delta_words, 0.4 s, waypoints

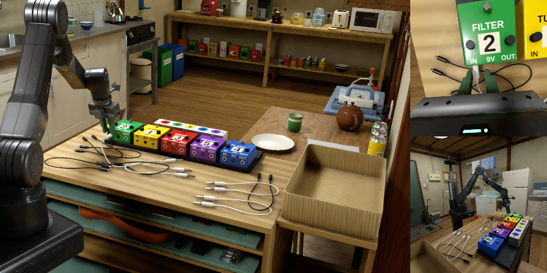R -337 649 1653, 10 97 24, 92 0 -40, 25. Base. Camera 720, 2 37 93, 100 -5 0

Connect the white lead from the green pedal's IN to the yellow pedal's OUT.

R right 73 up 32 near 35 cw 15 B500500500
